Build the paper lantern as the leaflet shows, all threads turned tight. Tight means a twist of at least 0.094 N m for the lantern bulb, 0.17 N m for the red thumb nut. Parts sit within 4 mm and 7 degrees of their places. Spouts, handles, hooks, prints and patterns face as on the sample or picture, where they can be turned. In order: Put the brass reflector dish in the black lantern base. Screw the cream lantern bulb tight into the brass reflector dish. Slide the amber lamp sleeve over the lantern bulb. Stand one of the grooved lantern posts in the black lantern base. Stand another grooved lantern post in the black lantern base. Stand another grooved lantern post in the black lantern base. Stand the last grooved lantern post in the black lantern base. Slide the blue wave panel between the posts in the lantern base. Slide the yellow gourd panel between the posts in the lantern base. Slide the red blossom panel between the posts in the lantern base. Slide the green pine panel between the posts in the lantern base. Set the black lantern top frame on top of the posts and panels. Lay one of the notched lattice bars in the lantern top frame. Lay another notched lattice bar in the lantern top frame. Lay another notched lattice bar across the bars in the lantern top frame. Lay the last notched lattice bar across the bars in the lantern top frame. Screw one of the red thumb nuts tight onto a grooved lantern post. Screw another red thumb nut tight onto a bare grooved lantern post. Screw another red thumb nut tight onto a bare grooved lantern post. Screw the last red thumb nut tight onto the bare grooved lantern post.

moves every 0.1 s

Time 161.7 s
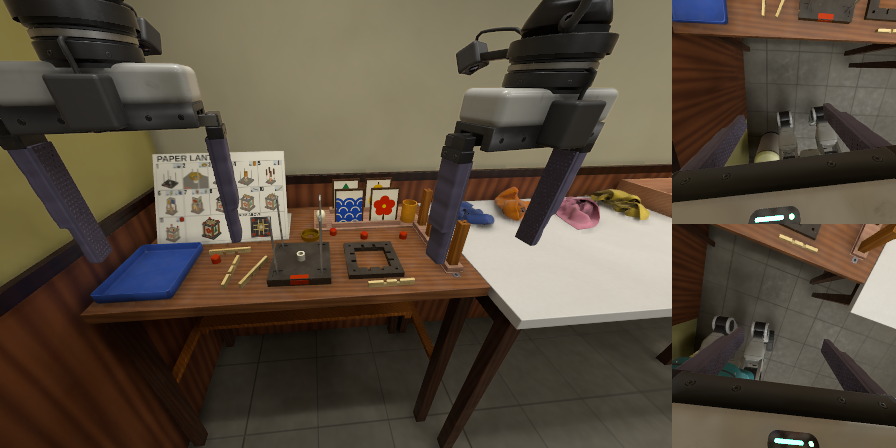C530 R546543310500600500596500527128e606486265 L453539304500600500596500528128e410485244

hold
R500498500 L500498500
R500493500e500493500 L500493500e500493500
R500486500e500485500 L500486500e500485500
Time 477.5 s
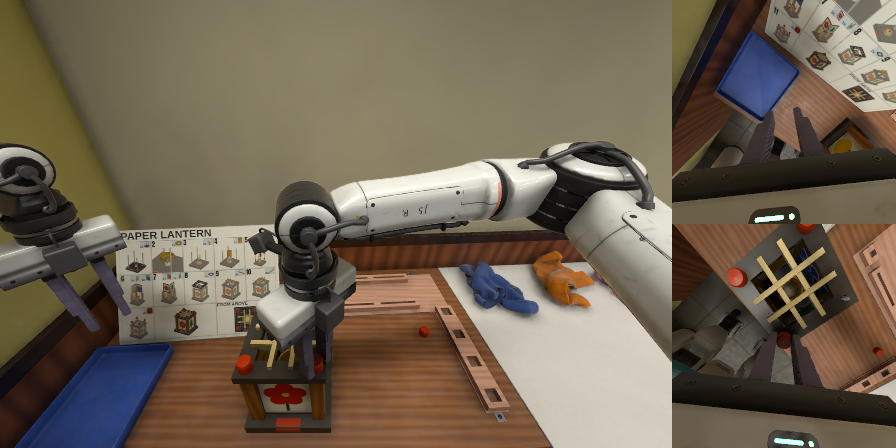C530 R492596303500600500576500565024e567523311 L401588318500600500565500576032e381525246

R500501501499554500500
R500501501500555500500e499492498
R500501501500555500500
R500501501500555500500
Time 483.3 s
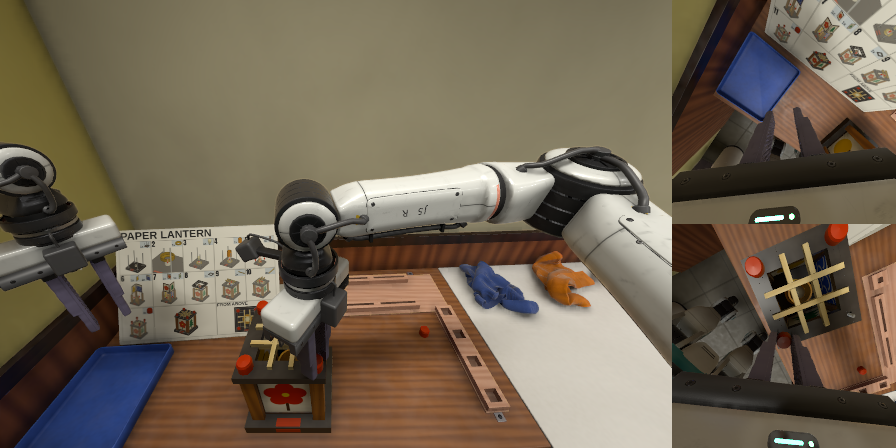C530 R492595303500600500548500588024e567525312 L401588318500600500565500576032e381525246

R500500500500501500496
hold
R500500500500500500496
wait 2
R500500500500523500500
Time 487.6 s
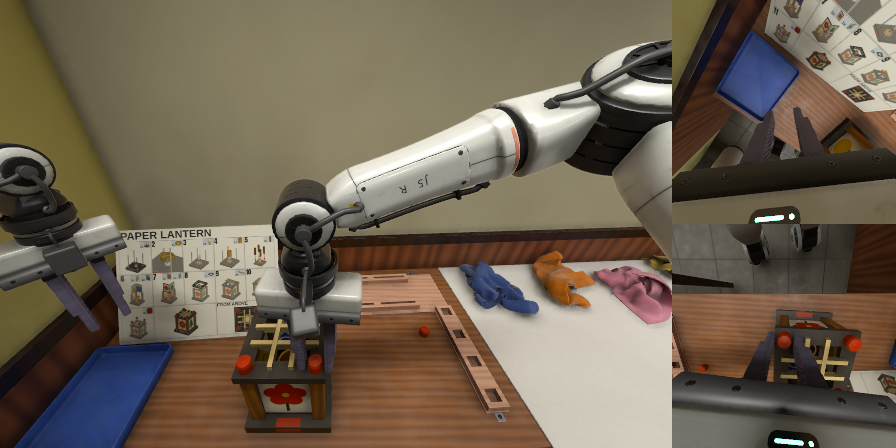C530 R492595303500600500400500498032e563504305 L401588318500600500565500576032e381525246

R500501500500445500500
R500500500500445500500
R500500500500446500500e503510504
R500500500500446500500
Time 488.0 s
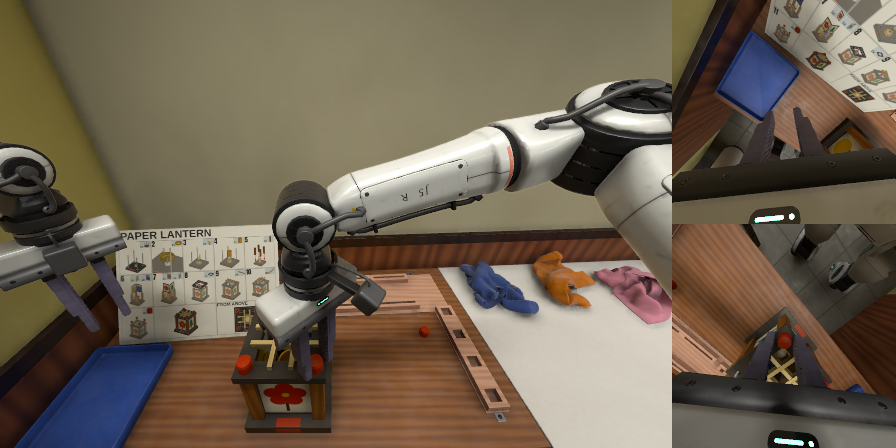C530 R492595303500600500435500424032e565510307 L401588318500600499565500576032e381525246

R499500500500445500500
R500500500500445500500e502509504
R501500500500445500500
R500500500500445500500
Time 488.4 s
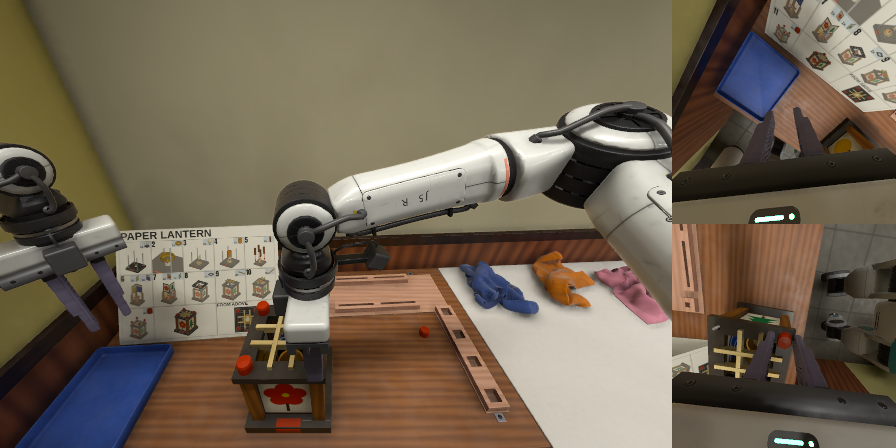C530 R492596303500600500514500401032e566515309 L401588318500600500565500576032e381525246

R500501500500445500500
R500500500500446500500e501508502
R500500500500446500500
R500500500500445500500
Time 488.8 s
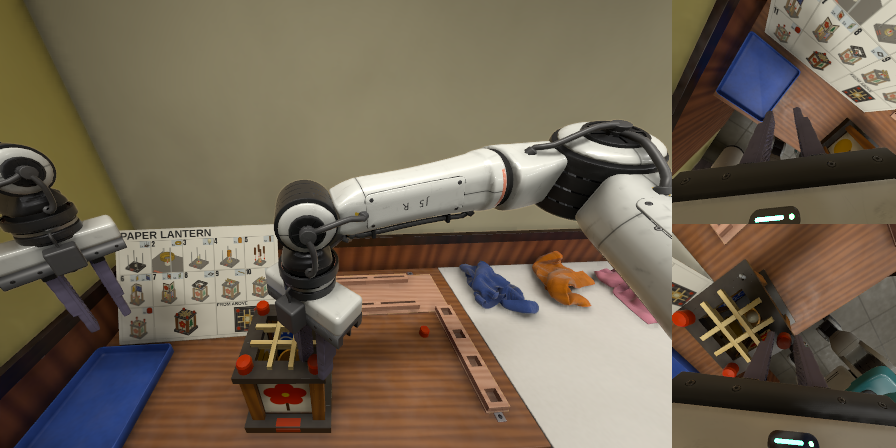C530 R492595303500600500583501444032e567519310 L401588318500600500565500576032e381525246

R500500500500445500500e500507502
R500500500500445500500
R500500500500445500500
R500500500500445499500
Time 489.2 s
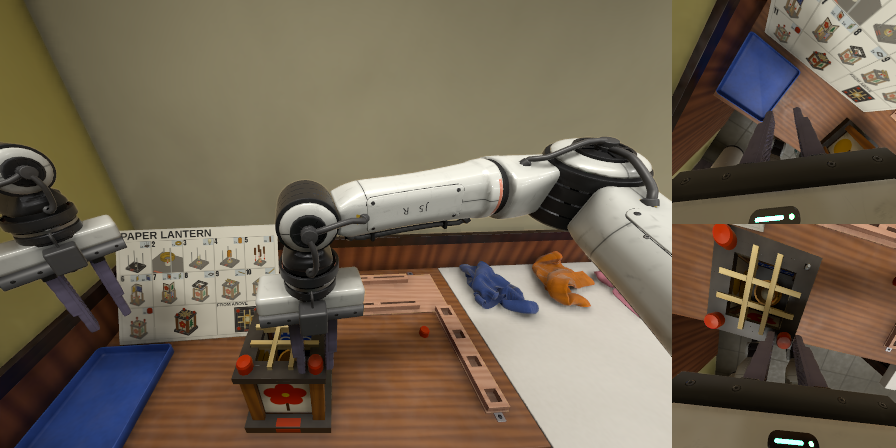C530 R492595303499600500597501526032e567523311 L401588318500600500565500576032e381525246

R500500500500445500500e499504501
R500500500500448500496
R500500500501463500500
R500501500500480500500
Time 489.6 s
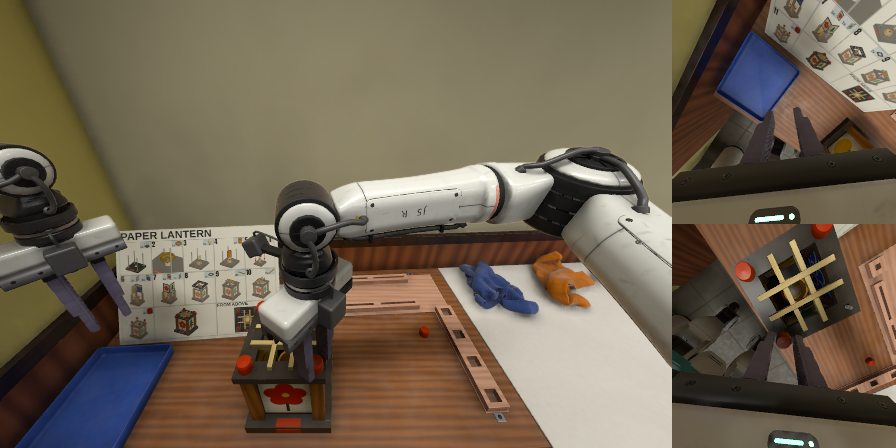C530 R492596303500600500555500584032e567525312 L401588318500600500565500576032e381525246

R500500500500492500500
R500500500500498500496
hold
R500500500500501500496
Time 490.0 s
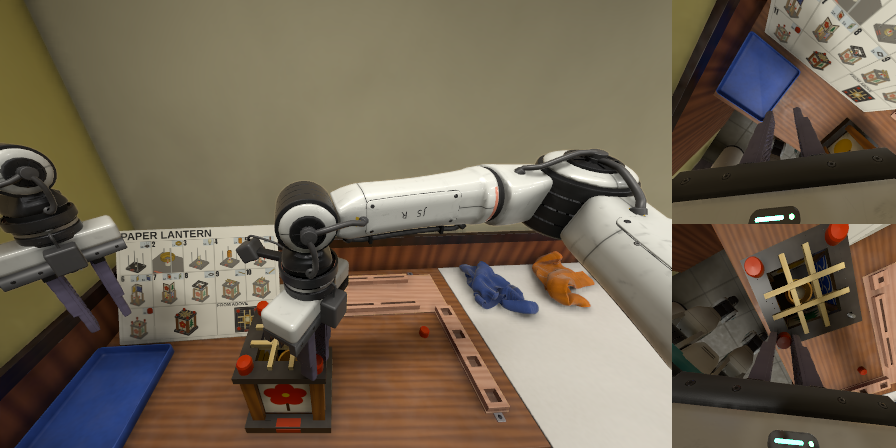C530 R492596303500600500548500588024e567526312 L401588318500600500565500576032e381525246

hold
R500500500500500500496
hold
hold
R500500500500523500500
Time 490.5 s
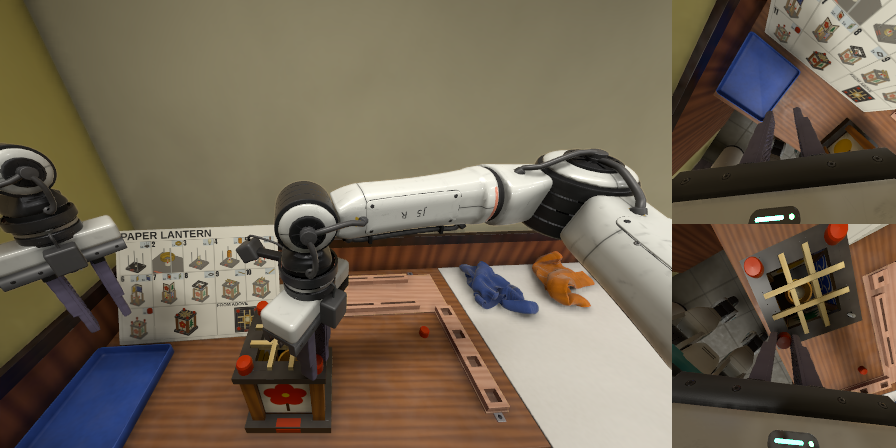C530 R492596303500600500553500585023e567526312 L401588318500600500565500576032e381525246

R500500500500547500500
R500500500500554500500e500491498
R500500500500554500500
R500500500500555500500
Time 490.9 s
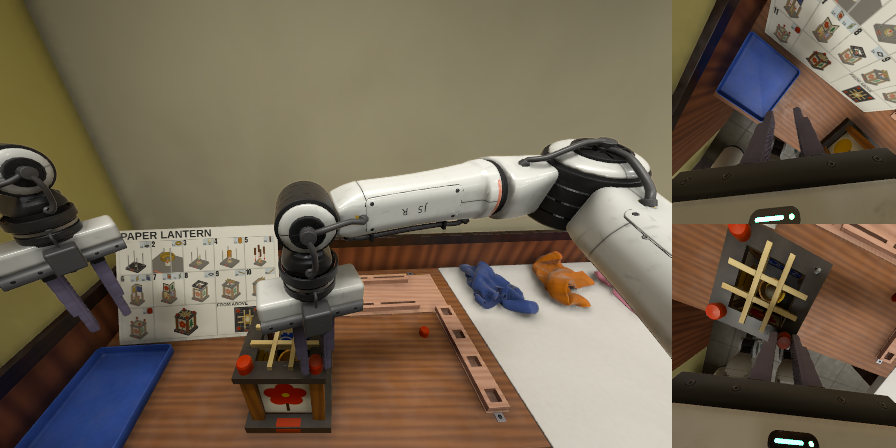C530 R492596303500600500598500518023e567523311 L401588318500600500565500576032e381525246

R500500500500555500500
R500500500500555500500e498489497
R500500500500555500500
R500500500500555500500
